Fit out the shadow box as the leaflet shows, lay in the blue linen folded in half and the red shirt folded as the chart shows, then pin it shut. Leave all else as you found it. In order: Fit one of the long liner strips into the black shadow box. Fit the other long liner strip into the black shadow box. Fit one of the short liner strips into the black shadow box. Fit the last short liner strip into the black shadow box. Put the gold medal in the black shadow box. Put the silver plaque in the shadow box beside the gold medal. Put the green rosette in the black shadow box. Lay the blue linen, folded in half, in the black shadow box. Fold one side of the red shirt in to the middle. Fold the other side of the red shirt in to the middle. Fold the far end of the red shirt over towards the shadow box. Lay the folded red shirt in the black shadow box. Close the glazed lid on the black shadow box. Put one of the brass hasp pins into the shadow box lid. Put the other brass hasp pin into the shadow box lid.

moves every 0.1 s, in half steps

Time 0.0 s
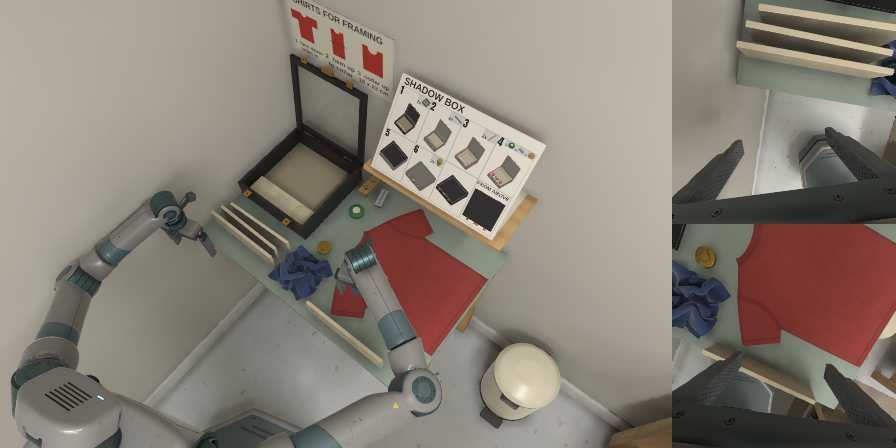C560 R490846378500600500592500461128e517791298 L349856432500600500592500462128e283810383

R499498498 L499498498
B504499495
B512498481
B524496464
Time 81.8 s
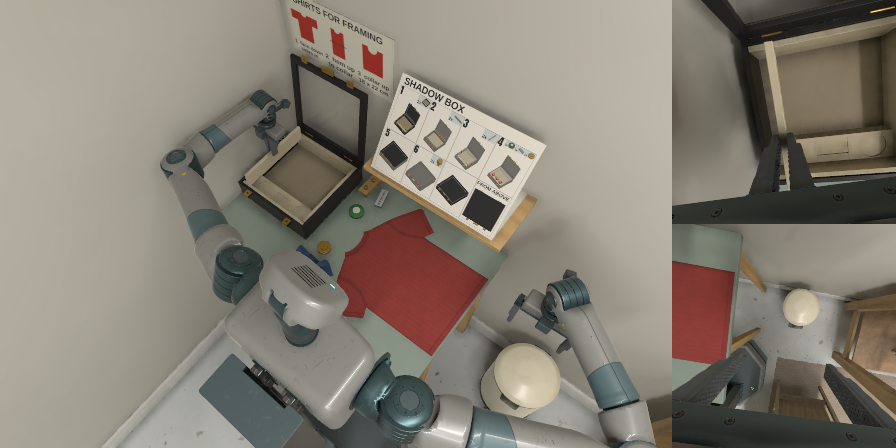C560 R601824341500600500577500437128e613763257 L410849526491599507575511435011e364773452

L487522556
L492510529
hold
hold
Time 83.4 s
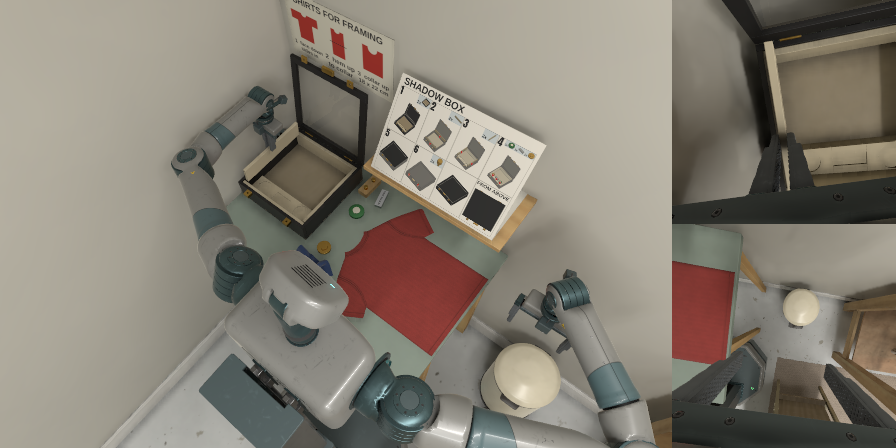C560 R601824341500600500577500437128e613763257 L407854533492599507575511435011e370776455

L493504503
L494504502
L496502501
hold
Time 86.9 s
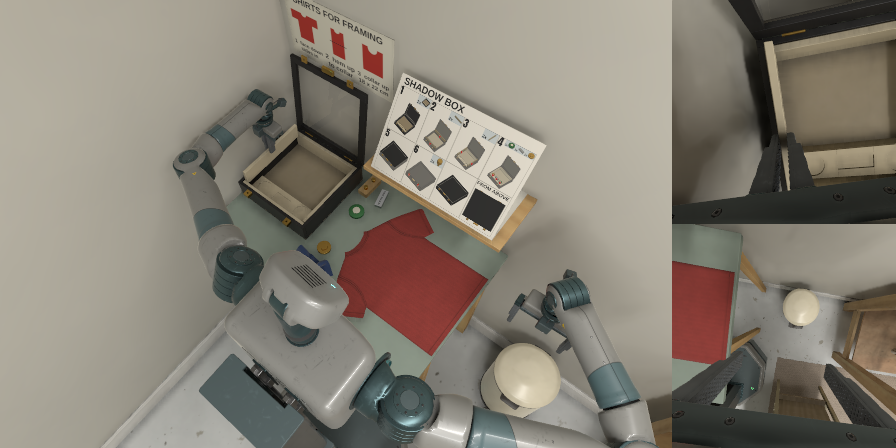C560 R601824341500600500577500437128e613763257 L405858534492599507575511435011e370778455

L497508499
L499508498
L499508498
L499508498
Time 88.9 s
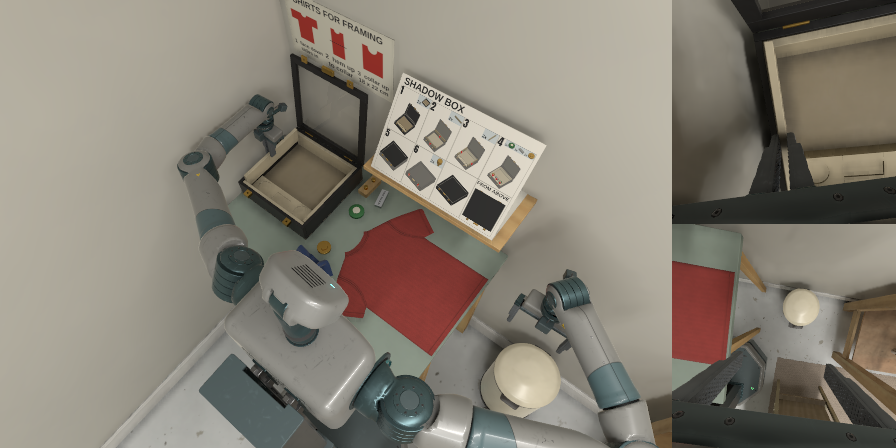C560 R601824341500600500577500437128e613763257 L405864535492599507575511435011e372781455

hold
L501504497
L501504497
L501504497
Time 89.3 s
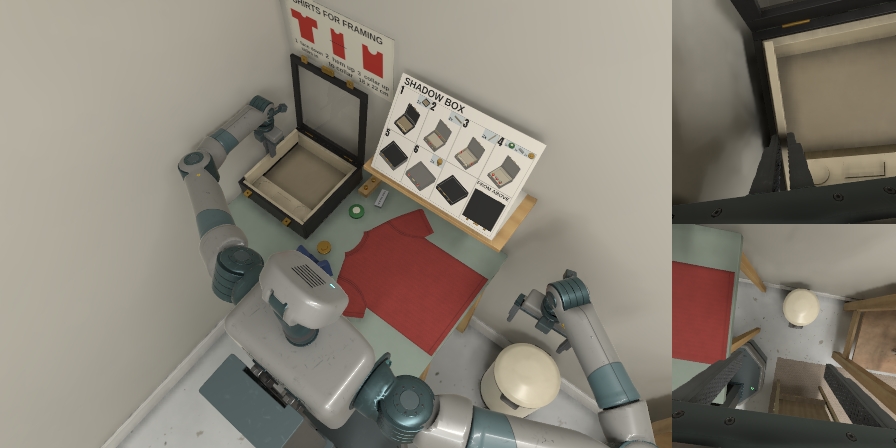C560 R601824341500600500577500437128e613763257 L405865535492599507575511435011e373781455

L499504496
L499504496
L499504496
L499502498
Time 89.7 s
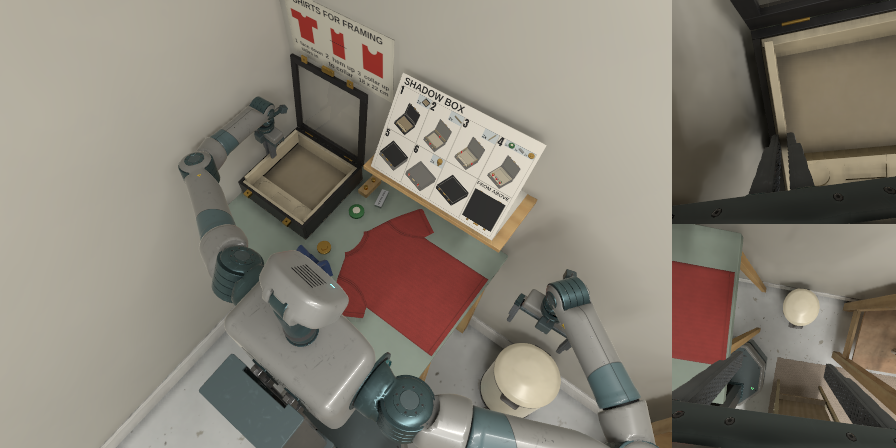C560 R601824341500600500577500437128e613763257 L405867535492599507575511435011e373782455

L499502498
L501502497
L500504496
hold
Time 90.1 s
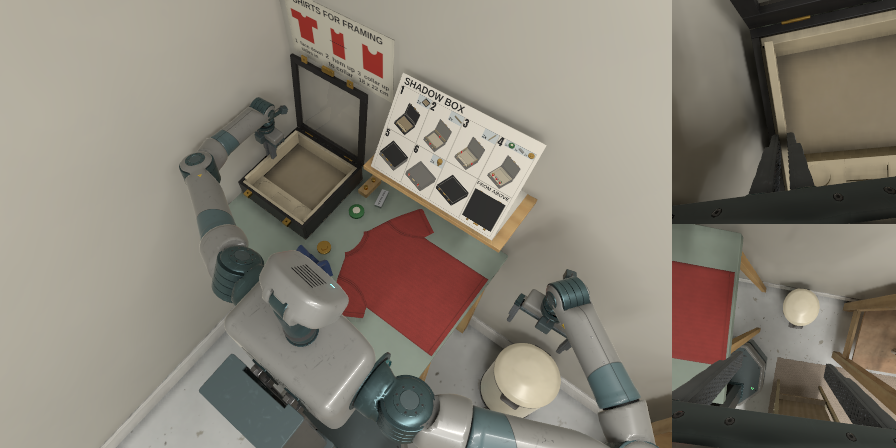C560 R601824341500600500577500437128e613763257 L405868535492599507575511435011e373782455

hold
L499498498
hold
hold
hold
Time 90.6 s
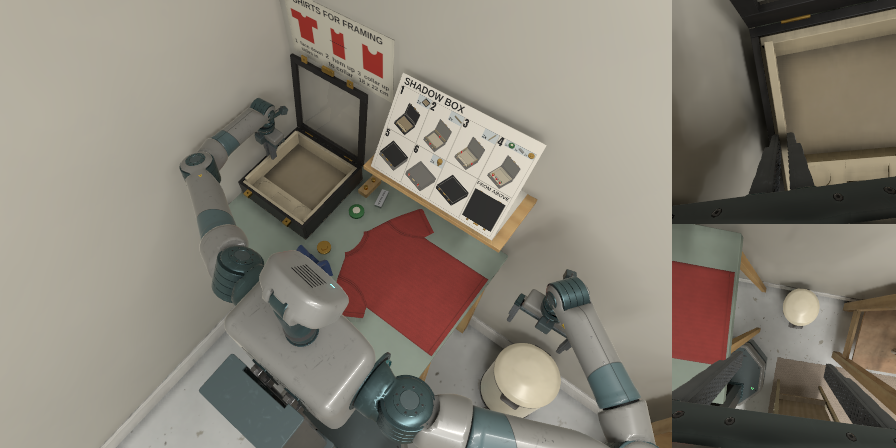C560 R601824341500600500577500437128e613763257 L405868535492599507575511435011e373782455

L501496497502500499511
hold
hold
L499498496
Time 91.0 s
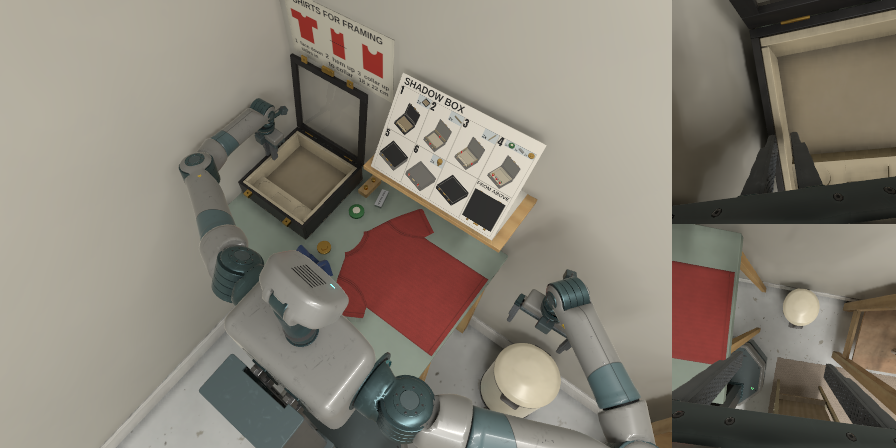C560 R601824341500600500577500437128e613763257 L405868535492599508575511435022e373782455

hold
hold
hold
hold
L515472477
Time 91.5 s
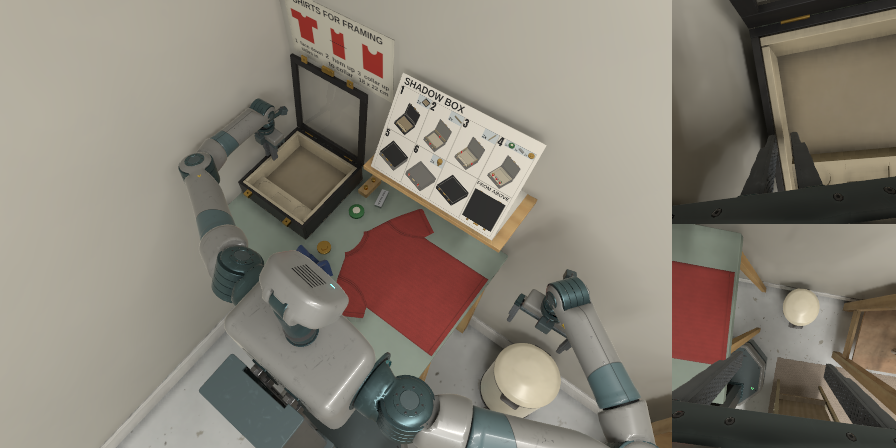C560 R601824341500600500577500437128e613763257 L405868535492599508575511435022e373782455

L530448456500500500505
L543442432e462468489
L550454417497500499511e466470489
L553470407495500498500e466476485
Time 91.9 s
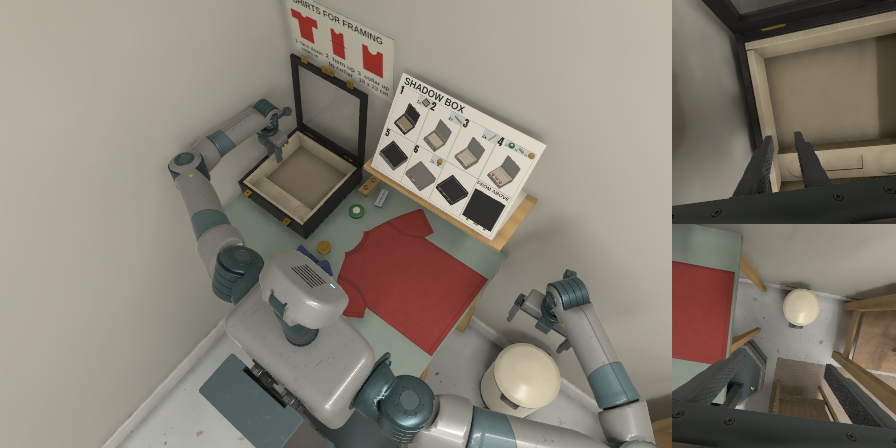C560 R601824341500600500577500437128e613763257 L411860525492599508575511435033e366777453

L551478404494500496506e471486485
L552482401
L552482399494498496505
L552482399494498496500
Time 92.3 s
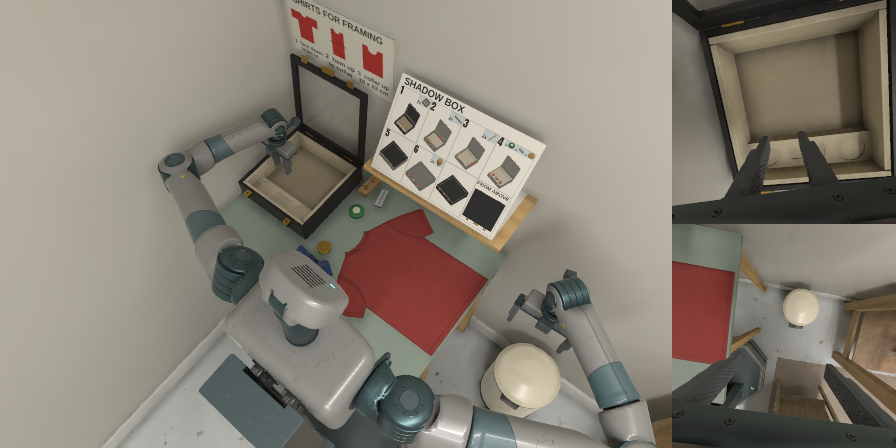C560 R601824341500600500577500437128e613763257 L420857509494600506576509435044e360775450

L552482399494500496506
L552482399494500496500
L552482399496500495506
L552482401496500495500
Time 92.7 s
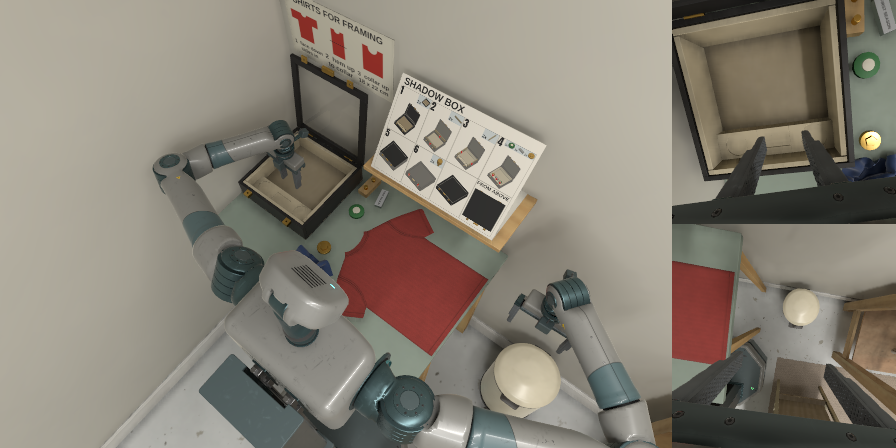C560 R601824341500600500577500437128e613763257 L429854491496600504576505435056e358774448

L552482401494500496505
L552482401494500496500
L552484401494500496503
L550492402
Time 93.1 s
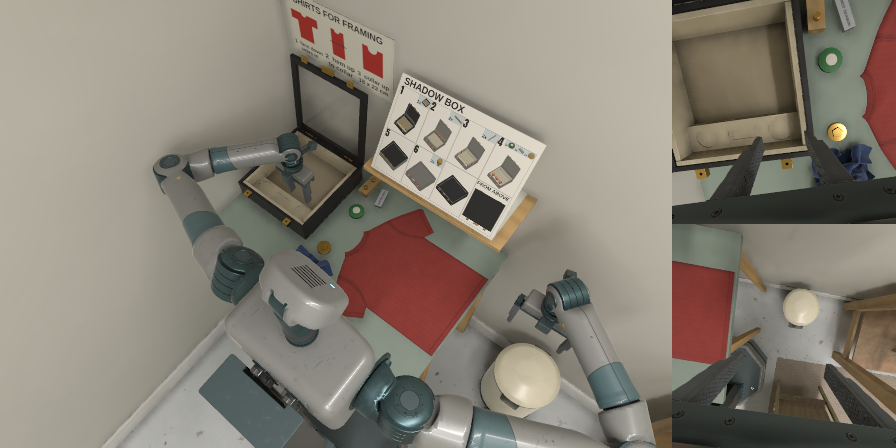C560 R601824341500600500577500437128e613763257 L438851474498600501576502435064e358774449

L551502404497500497500e527516513
L553514407
L553522409
L553530409
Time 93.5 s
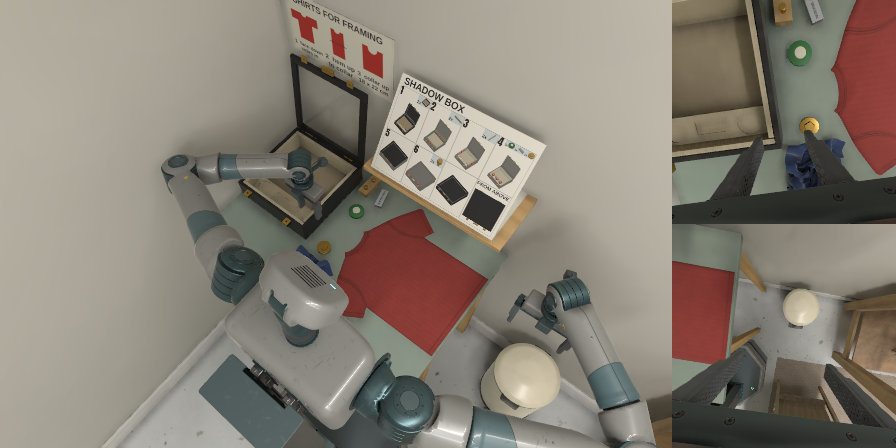C560 R601824341500600500577500437128e613763257 L447853458499600501576501435064e363778451

L551530414498500501503
L535522440
hold
L503500490
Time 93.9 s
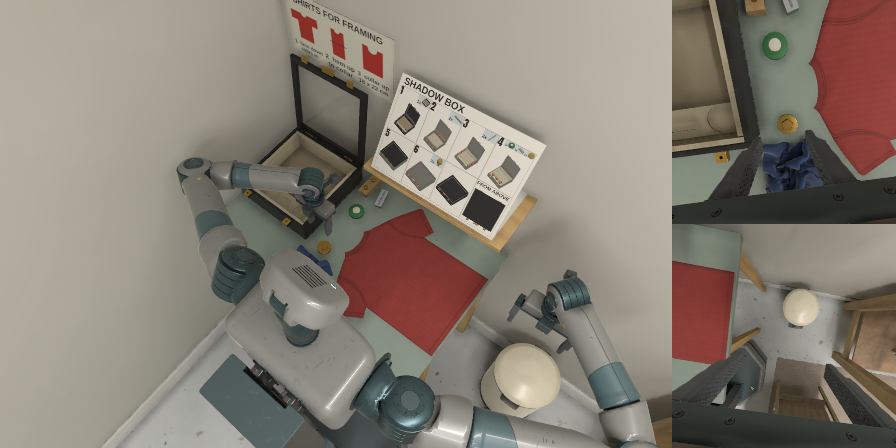C560 R601824341500600500577500437128e613763257 L454857447499600500576501435067e370785453

L499498496499500498500
hold
hold
hold
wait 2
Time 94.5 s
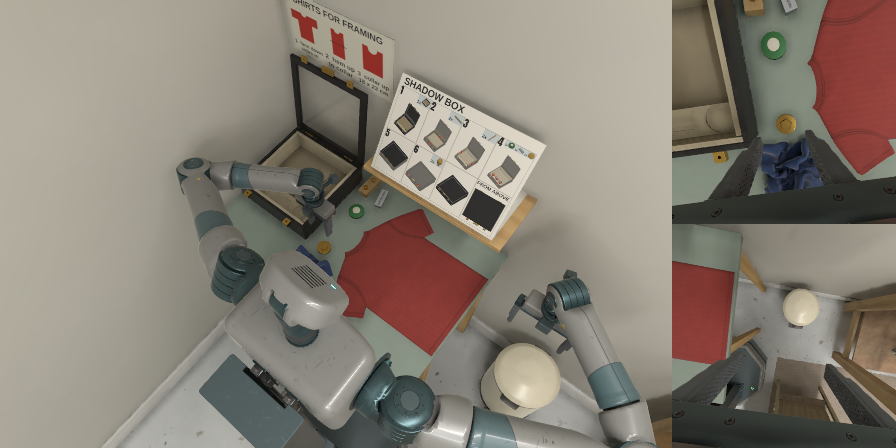C560 R601824341500600500577500437128e613763257 L454857447499600500576500435067e370785453

L498500501
hold
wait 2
L499524496500500500497
L497546493
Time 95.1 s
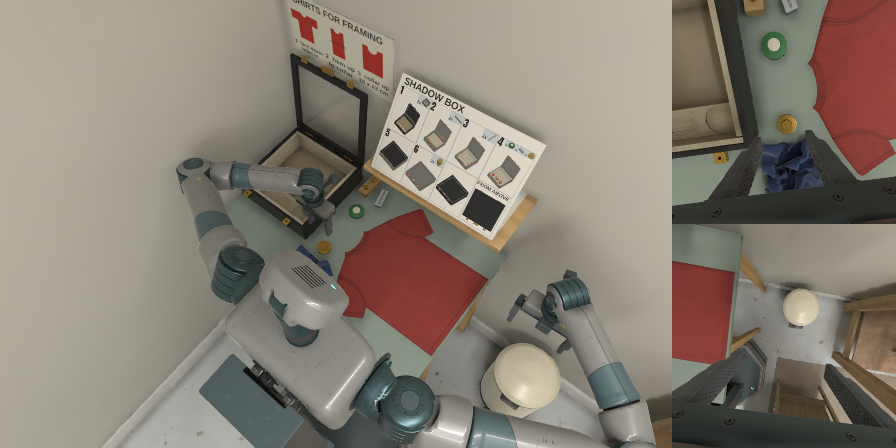C560 R601824341500600500577500437128e613763257 L454858447499600500576500435064e370785453

L496566491
L496568491502500499500
L495570491
L496568491502500499497
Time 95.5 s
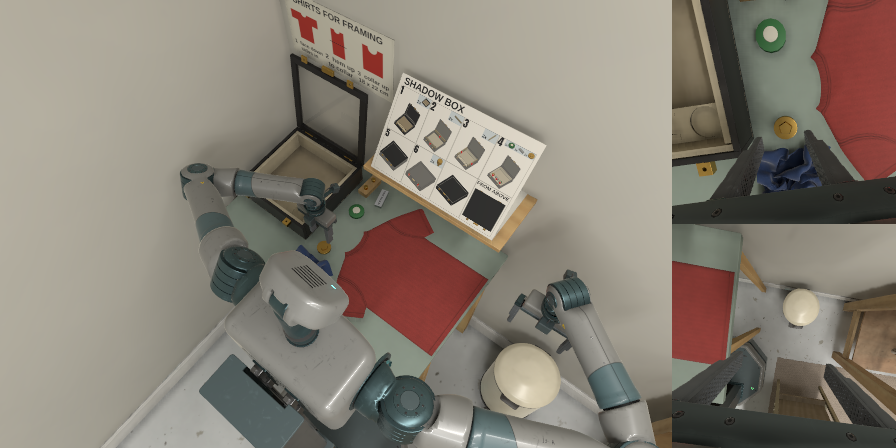C560 R601824341500600500577500437128e613763257 L454870445499600500576501435064e370790451

L497568493
L497568493
L498568494e507524495
L499564496
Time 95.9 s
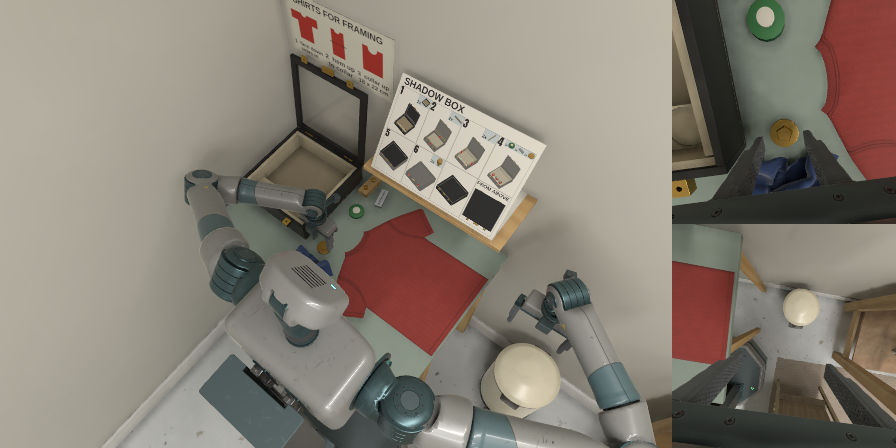C560 R601824341500600500577500437128e613763257 L453882444499600500576500435061e371795449

L497544499
hold
hold
hold
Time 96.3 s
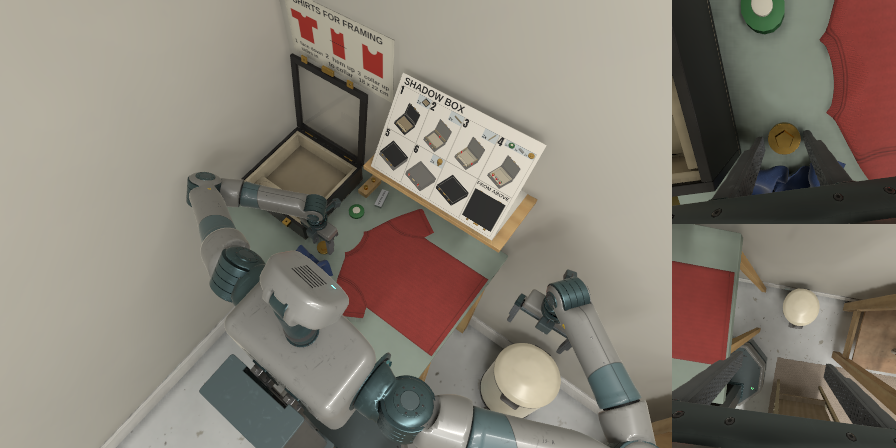C560 R601824341500600500577500437128e613763257 L453888444499600500576501435061e372797449

L499498498
L499500498
L499504498
L500506500
L500508500499500498500
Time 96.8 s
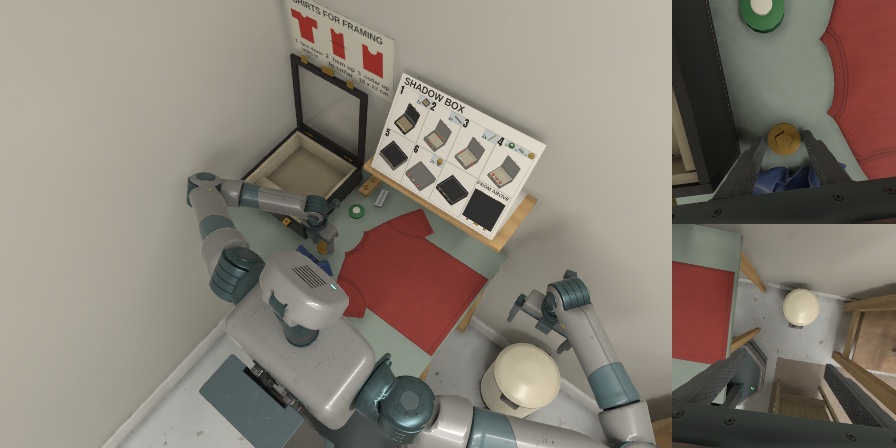C560 R601824341500600500577500437128e613763257 L453889444500600500576500435061e372798449

L500508500
L499506498
hold
hold
hold
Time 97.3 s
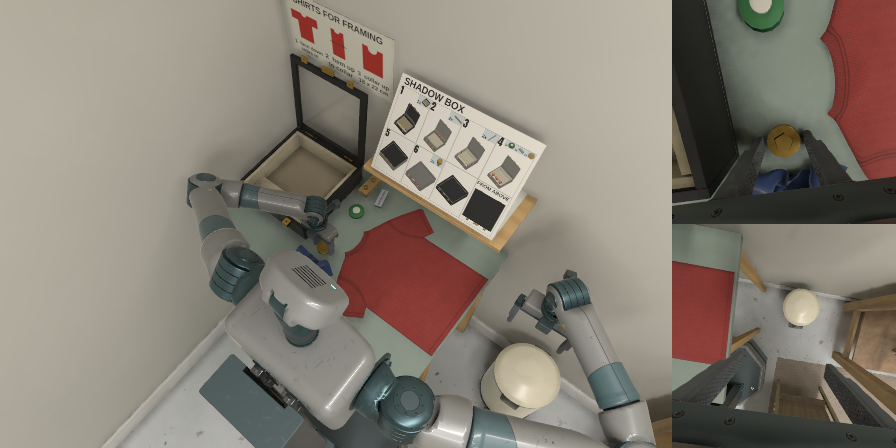C560 R601824341500600500577500437128e613763257 L453890444500600500576500435061e372798449

L499498498500500500460
L499498498500500500460
L499498498500500500490
L497498499500500500490
L497498499500500500490
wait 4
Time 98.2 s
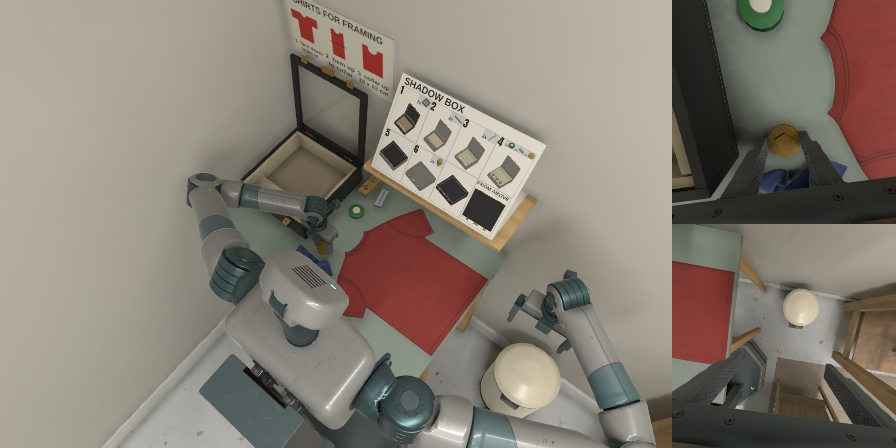C560 R601824341500600500577500437128e613763257 L453890444500600500576500435049e372798449

L500464500
L500430500
L499404503
L498400501
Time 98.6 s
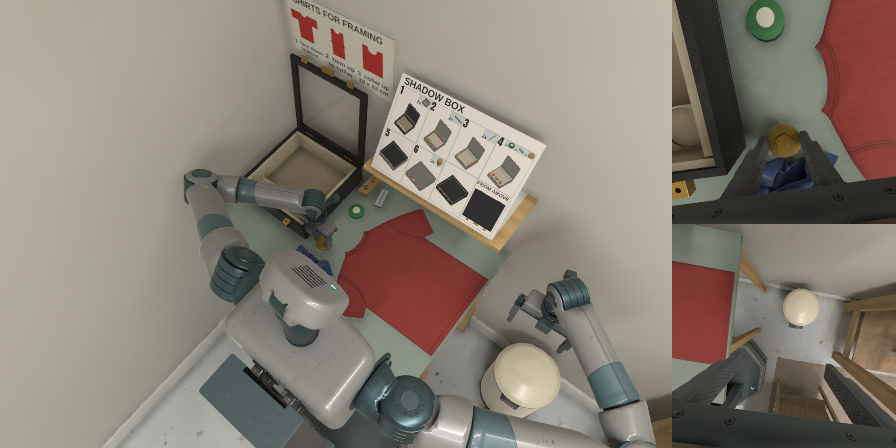C560 R601824341500600500577500437128e613763257 L453879445500600500576500435049e371794450

L496402506
L490412514500500500500
L477434535
L460458554
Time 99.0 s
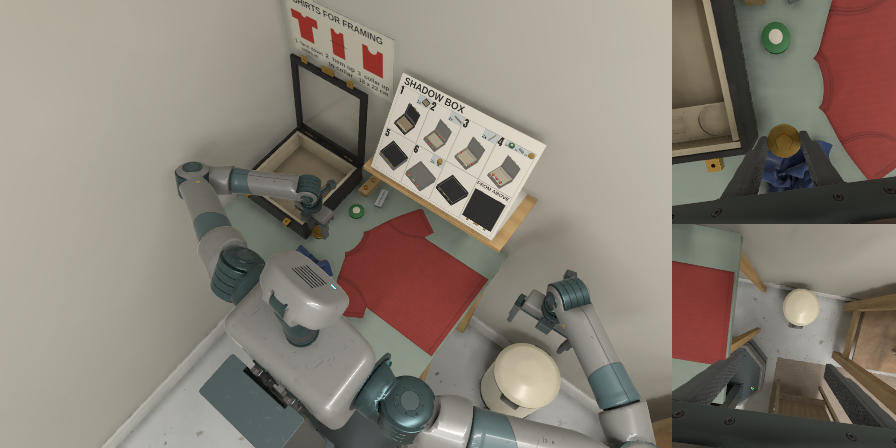C560 R601824341500600500577500437128e613763257 L451865448500600500576500435049e368787451

L449476569
L441484576
L438488579
L435492578
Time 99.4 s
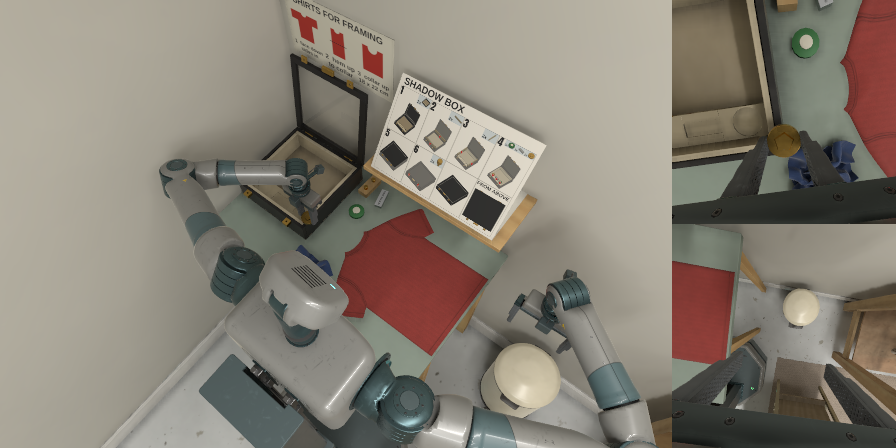C560 R601824341500600500577500437128e613763257 L441862462500600499576499435049e360779448

L434496574
L430498569
L427500568
L427500568
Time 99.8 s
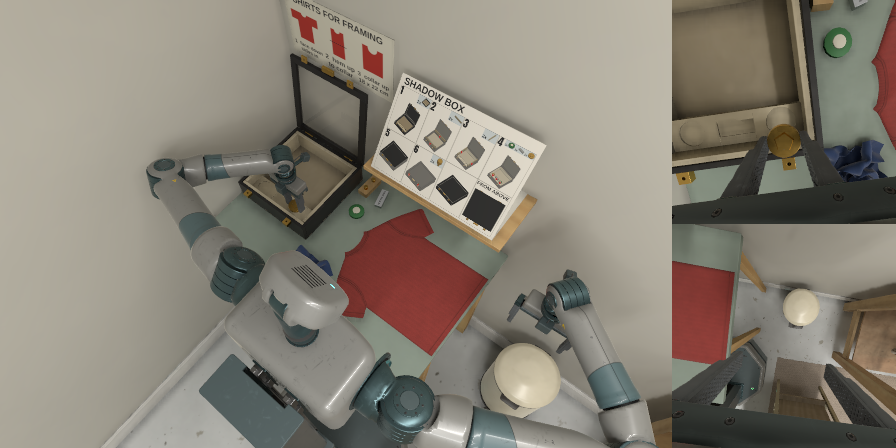C560 R601824341500600500577500437128e613763257 L429863475501600499576499435049e353774445

L427500568503500501500
L427500568
L427502568
L427502566
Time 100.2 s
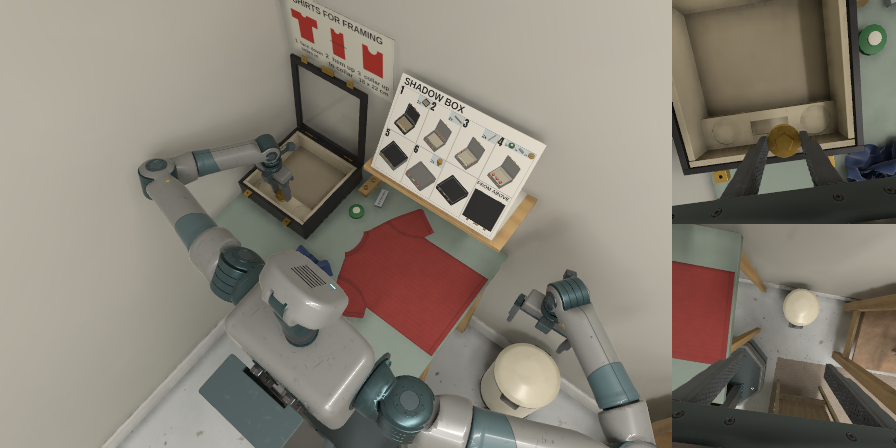C560 R601824341500600500577500437128e613763257 L417863487500600500576500435049e349770443

L427502566
L427500566
L427500568
L429502567
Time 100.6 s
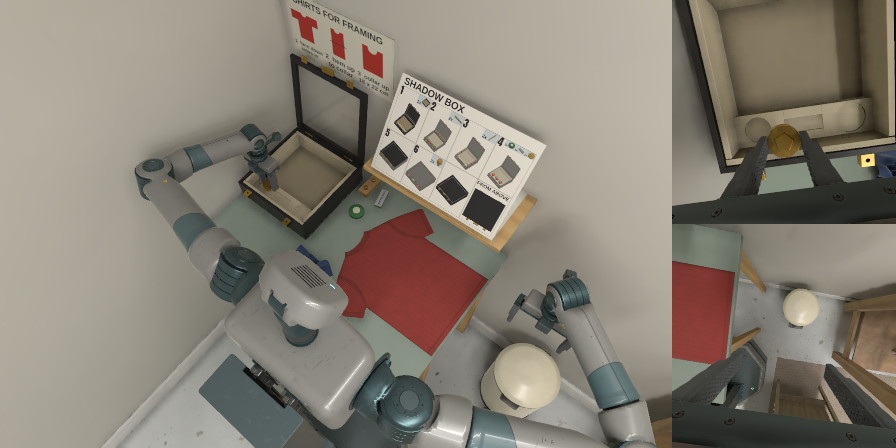C560 R601824341500600500577500437128e613763257 L404864499500600500576500435049e348769442

L438514558
L451532544e515510511
L471556524e520522514
L487570511
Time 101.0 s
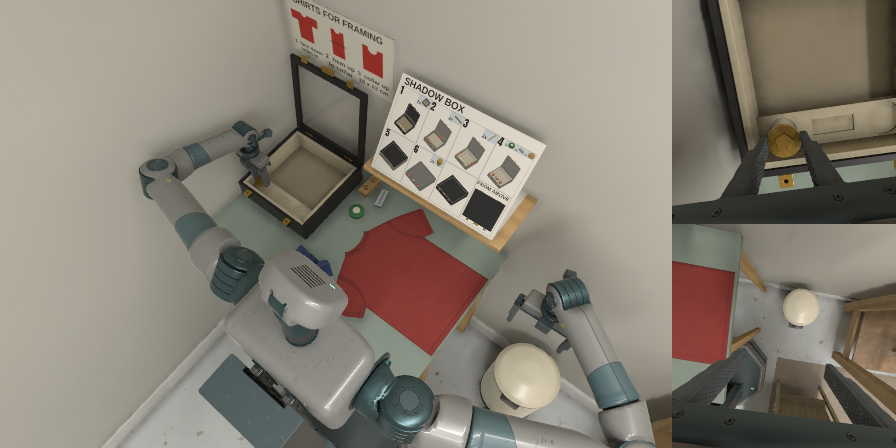C560 R601824341500600500577500437128e613763257 L397871507500600500576500435049e350771443

L496558501
hold
hold
L500496496
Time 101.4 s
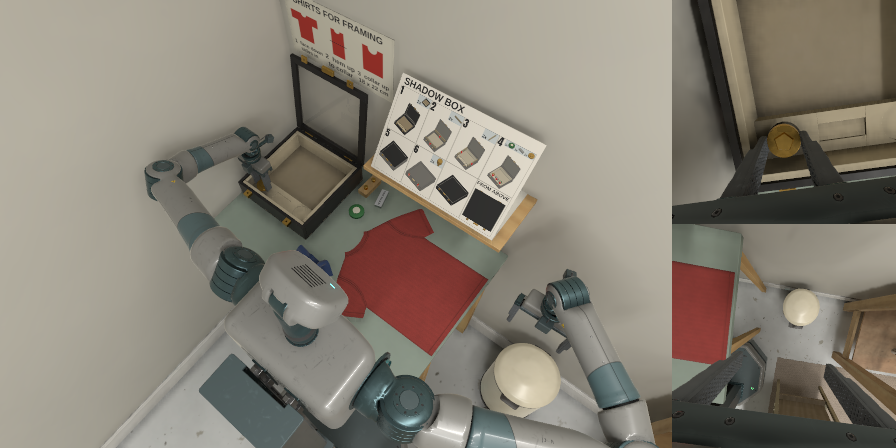C560 R601824341500600500577500437128e613763257 L396877507500600500576500435049e351774444

hold
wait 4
L501494497
hold
hold
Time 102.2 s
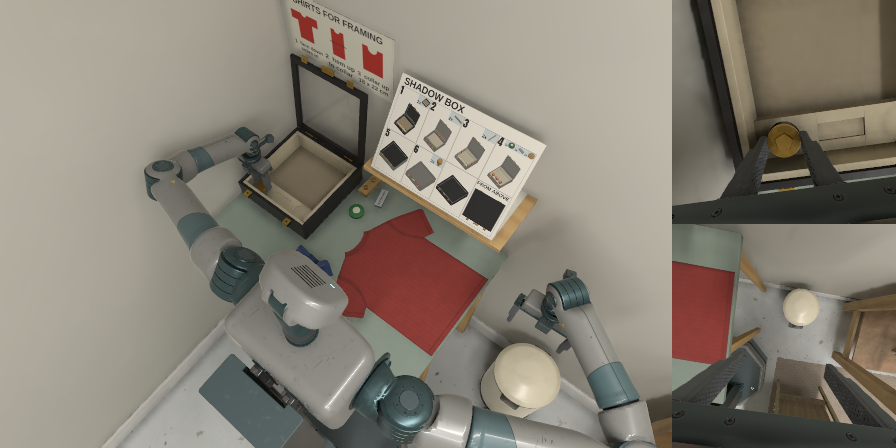C560 R601824341500600500577500437128e613763257 L397877507500600500576500435049e351774444

L501496497
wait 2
L501498497
L501500497
L501502497
L499504498
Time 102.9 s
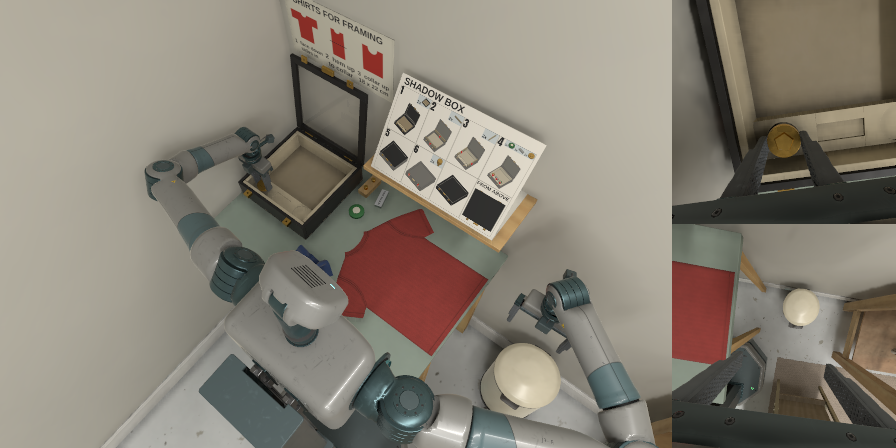C560 R601824341500600500577500437128e613763257 L397877507500600500576500435049e352774444

L499504498
L499502498
L501502497
L501502497
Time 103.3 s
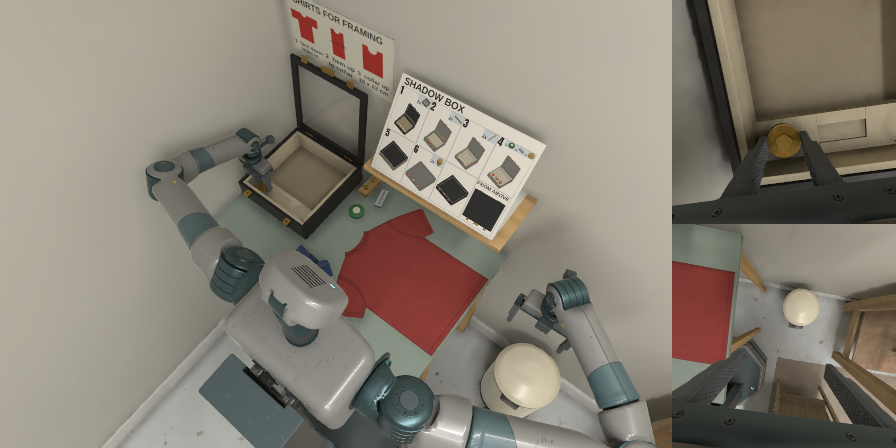C560 R601824341500600500577500437128e613763257 L397878507500600500576500435049e352775444

L501504497
L499504498
L499504498
L499502498
